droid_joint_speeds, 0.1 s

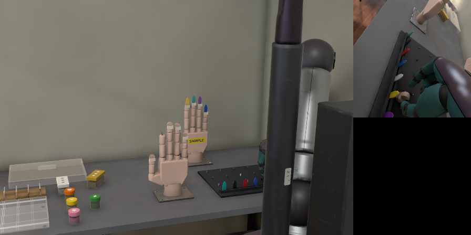R joints 43 32 2 92 37 72 -133, 452 -210 46, 9 -2 -100, 31 95 1, 16, tips 15 25 124, 15 68 125, 6 43 74, -10 41 65, -22 39 59. Torso joints 538. Camera -708 657 616, 88 -40 -27, -42 -91 1

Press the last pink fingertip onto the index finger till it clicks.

[0.01, 0.00, 0.00, 0.01, 0.00, -0.01, -0.01, 0.84, 0.000, 0.000, 0.000, 0.000, 0.000, 0.000, 0.000, 0.000, 0.000, 0.000, 0.000, 0.000, 0.000, 0.000, 0.000, 0.000]
